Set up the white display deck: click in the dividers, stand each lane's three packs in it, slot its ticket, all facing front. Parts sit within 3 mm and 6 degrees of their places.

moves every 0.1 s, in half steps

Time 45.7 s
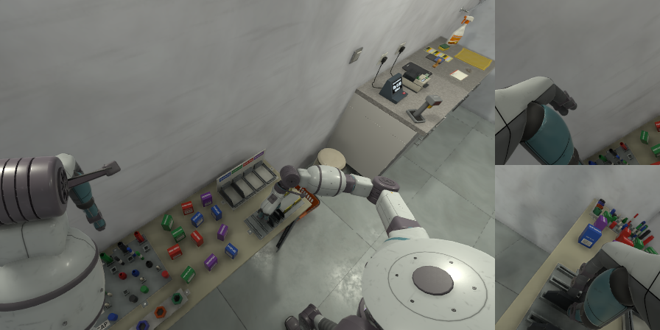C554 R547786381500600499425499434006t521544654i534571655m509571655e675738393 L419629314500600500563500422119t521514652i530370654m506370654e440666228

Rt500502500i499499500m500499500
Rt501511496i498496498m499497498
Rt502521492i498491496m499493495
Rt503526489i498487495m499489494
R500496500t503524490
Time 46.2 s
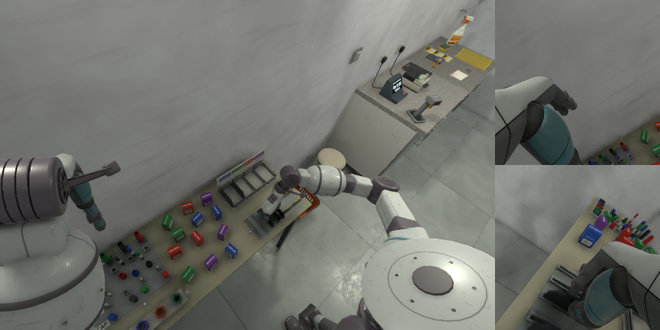C554 R547787381500600499425499434002t522547653i534570655m509570654e675738393 L419629314500600500563500422119t521514652i530370654m506370654e440666228

R500484500i497486495m499488495
R499470502e496482510
R498454503
R496444510
R487444532
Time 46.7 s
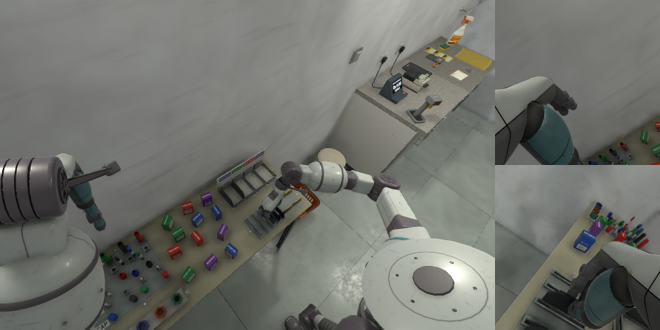C554 R546778381500600499425499434002t521547653i534569655m509570654e675734395 L419629314500600500563500422119t521514652i530370654m506370654e440666228

R474448559
R464468584
R457490598
R454500606501500498500
R454500606e432490518
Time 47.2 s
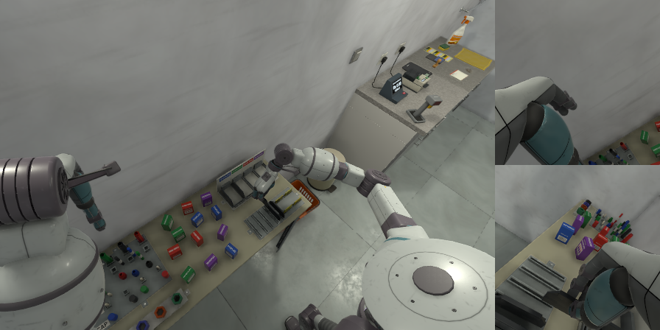C554 R537771403500600499425499434002t521547653i534569655m509569654e661733399 L419629314500600500563500422119t521514652i530370654m506370654e440666228

R454500603e430486517
R454502603503502499500
R458508596
R464516584
R476530556
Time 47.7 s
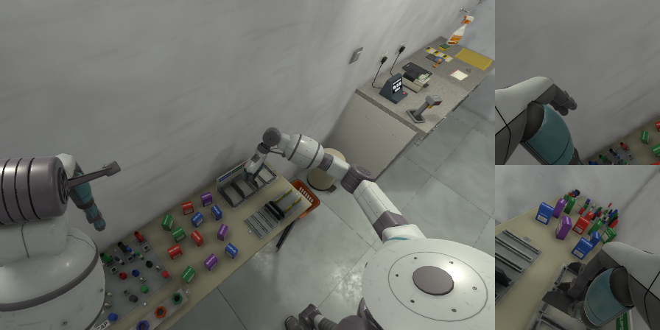C554 R526772428500600498424499435002t521547653i534569655m509569654e642730402 L419629314500600500563500422119t521514652i530370654m506370654e440666228

R487538527
R497530508
hold
hold
R500500500502500501500
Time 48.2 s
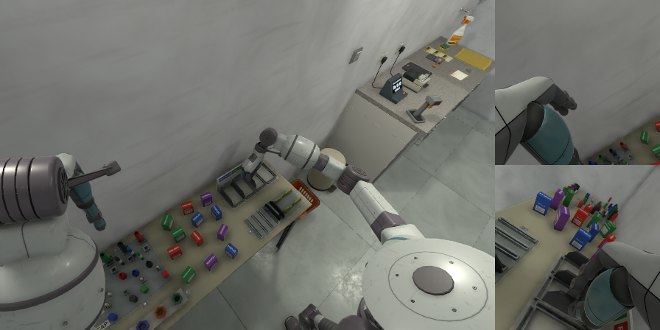C554 R525777432500600499424500435002t521547653i534569655m509569654e639731402 L419629314500600500563500422119t521514652i530370654m506370654e440666228

hold
R503506502501502506500
R508510503501504513500
R510518504500504514500
R508522503500502512500
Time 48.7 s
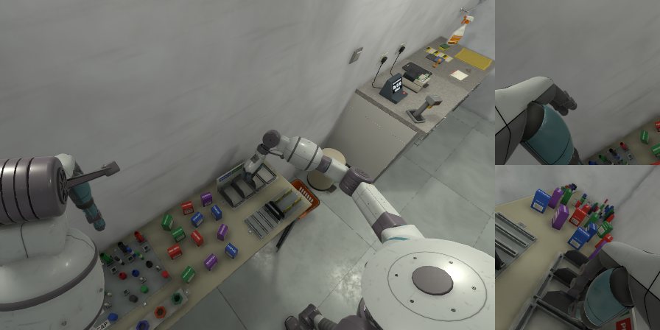C554 R525779432493600500423495436002t521547653i534569655m509569654e644734400 L419629314500600500563499422119t521514652i530370654m506370654e440666228

R503524502
R500522500
R499512497e504500500
R503506495e509496501
R504506498498500499500
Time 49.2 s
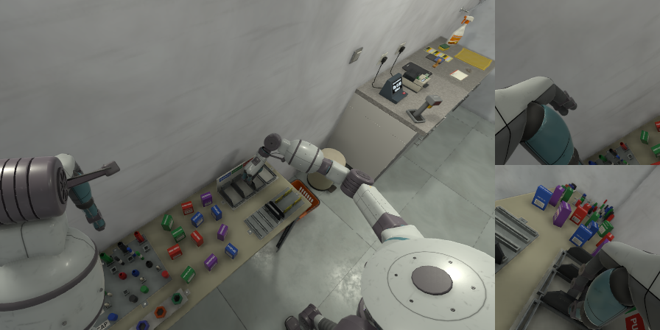C554 R526784432491600500423493436002t521547653i534569655m509570654e646736399 L419629314500600500563499422119t521514652i530370654m506370654e440666228

R499508502497500498500
R498514503493500496500
R495514504494500494500
R496516502
R499520502t503524491m498488494
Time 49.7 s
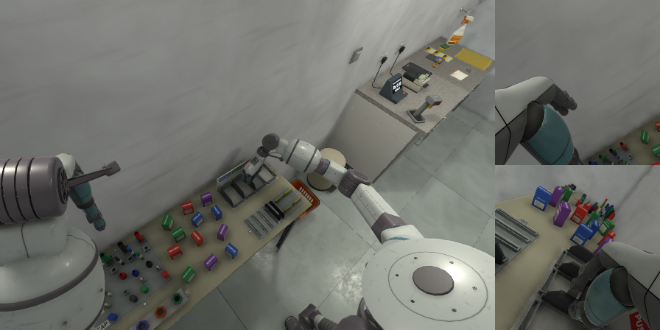C554 R525786432494600496423493437002t521547653i534569655m509570654e642736399 L419629314500600500563500422119t521514652i530370654m506370654e440666228

R502526501
R501530503
R501530503
R501528503
R501514503
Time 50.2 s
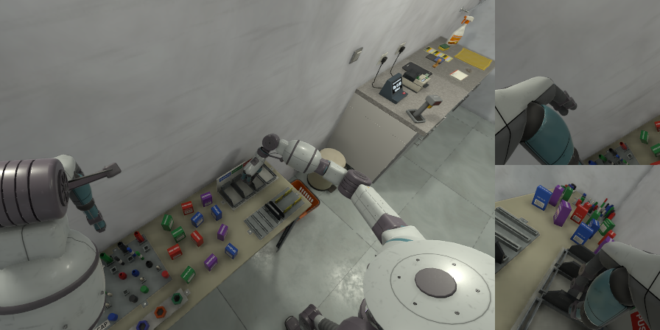C554 R526786432494600497423493437001t521547653i534569655m508569654e642736399 L420629313500600500563500422119t521514652i530370654m506370654e440667228

R501500503
R499498502
hold
hold
hold
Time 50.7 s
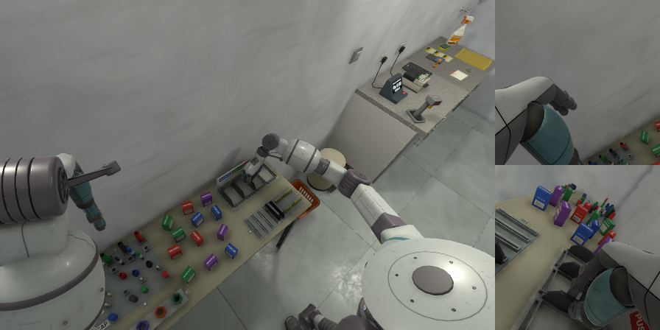C554 R526786433494600496423493437002t521547653i534569655m508569654e642736399 L419629314500600500563500422119t521514652i530370654m506370654e440666228

Rt502519493i498491496m500491496
Rt501507498i499497499m500497499
Rt500499500i500501500m500501500
R500500500
Rt500499500i500501500
Rm500501500
Rt500498500i500503500m500503500
Rt500494500i500506500m500506500
